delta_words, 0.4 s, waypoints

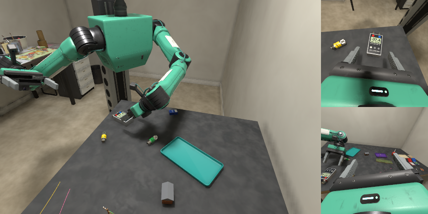R -412 266 515, 83 7 -55, -48 -39 -78, 110. L -131 466 639, -61 67 42, 57 0 82, 87. Camera 538, 1 56 83, 100 -1 0

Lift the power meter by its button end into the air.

R right 1 away 1 tipaway 0 L left 4 down 12 away 4 tipaway 0 close 4
